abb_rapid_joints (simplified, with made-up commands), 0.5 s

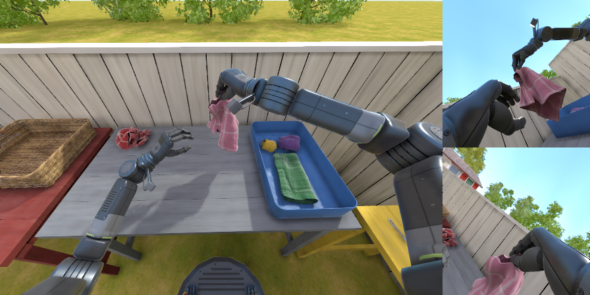R joints 90 36 -76 108 33 -43 58, 574 4 1150, 55 38 -74, 61 42 67, 0, tips 15 43 124, 21 50 126, 4 49 125, -12 47 122, -27 49 110. L joints 16 27 -10 96 131 -41 -90, 520 128 980, 55 -77 -32, -18 26 -95, 34, tips 15 -22 124, 21 -71 125, 4 -71 125, -12 -72 122, -28 -74 109. Torso joints 290. Base. Head 0 43. Camera 96 0 1383, 70 0 -71, 0 -100 0
T_ROB_R: MoveAbsJ [89.9,36.4,-76.5,107.7,33.1,-42.8,58.5], v10, fine, tool0;
T_ROB_R: g_MoveTo 0.0;
T_ROB_R: Set_thumb [14.7,42.9,124.2];
T_ROB_R: Set_index [21.1,50.2,125.6];
T_ROB_R: Set_middle [3.6,49.3,125.4];
T_ROB_R: Set_ring [-12.4,47.1,121.6];
T_ROB_R: Set_little [-27.2,49.2,109.6];
T_ROB_L: MoveAbsJ [16.1,26.5,-10.2,95.8,130.9,-40.8,-89.8], v10, fine, tool0;
T_ROB_L: g_MoveTo 34.0;
T_ROB_L: Set_thumb [15.0,-22.3,124.5];
T_ROB_L: Set_index [20.8,-71.2,125.3];
T_ROB_L: Set_middle [3.7,-71.4,125.3];
T_ROB_L: Set_ring [-12.5,-71.9,121.6];
T_ROB_L: Set_little [-27.6,-73.9,109.4];
Set_torso [290.2];
Set_base [0.0,0.0,0.0];
Set_head [0.0,43.0];

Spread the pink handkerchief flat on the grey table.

T_ROB_R: MoveAbsJ [97.4,37.9,-80.0,104.2,46.9,-35.0,50.2], v80, fine, tool0;
T_ROB_R: Set_thumb [20.3,77.1,104.8];
T_ROB_R: Set_index [18.8,28.7,114.8];
T_ROB_R: Set_middle [4.9,38.6,119.4];
T_ROB_R: Set_ring [-12.5,47.4,121.6];
T_ROB_R: Set_little [-27.1,49.6,109.6];
T_ROB_L: MoveAbsJ [16.9,15.4,-5.4,89.4,138.7,-52.2,-99.7], v100, fine, tool0;
T_ROB_L: g_MoveTo 33.9;
T_ROB_L: Set_thumb [15.0,-22.2,125.1];
T_ROB_L: Set_index [20.7,-71.3,125.3];
T_ROB_L: Set_ring [-12.5,-72.0,121.7];
T_ROB_L: Set_little [-27.5,-73.7,109.4];
Set_base [0.0,-0.1,0.0];
